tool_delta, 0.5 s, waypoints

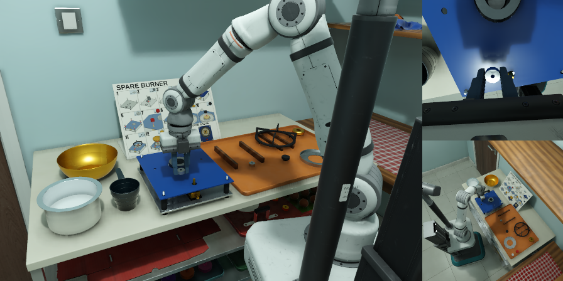R -79 477 809, 1 100 0, 95 -1 31, 23. Base. Camera 585, 1 42 91, 100 -3 0

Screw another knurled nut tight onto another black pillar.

R428453504499500423492 B500500500
